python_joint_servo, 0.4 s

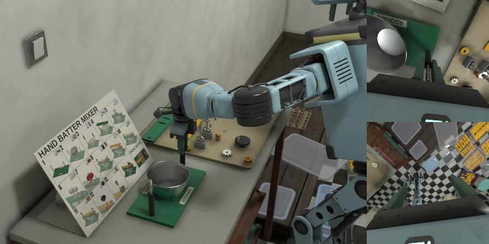R joints 11 126 26 117 126 -83 37, 383 -347 346, 0 0 -100, 0 -100 0, 110. L joints 83 102 -77 107 -89 73 34, 312 585 101, -1 0 -100, 47 -88 0, 17. Torso joints 441. Base. Camera -730 1453 1067, 65 -54 -53, -64 -77 1
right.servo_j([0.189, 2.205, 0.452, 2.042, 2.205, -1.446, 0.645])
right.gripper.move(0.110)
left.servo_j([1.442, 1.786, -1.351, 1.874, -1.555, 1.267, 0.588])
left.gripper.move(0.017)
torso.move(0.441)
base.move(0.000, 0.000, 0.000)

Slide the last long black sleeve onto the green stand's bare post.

right.servo_j([0.188, 2.206, 0.452, 2.042, 2.205, -1.446, 0.645])
left.servo_j([1.427, 1.775, -1.367, 1.865, -1.565, 1.236, 0.591])
left.gripper.move(0.010)
